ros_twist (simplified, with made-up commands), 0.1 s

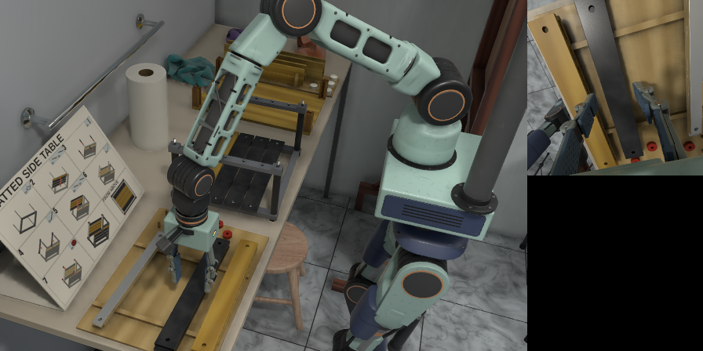R 444 311 78, 0 0 -100, 100 -4 0, 61. Camera 135 1094 1049, 17 -76 -63, -96 -27 7

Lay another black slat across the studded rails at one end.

twist: {linear: {x: -0.001, y: 0.000, z: -0.074}, angular: {x: 0.00, y: 0.00, z: 0.00}}
gripper: {position: 0.061}
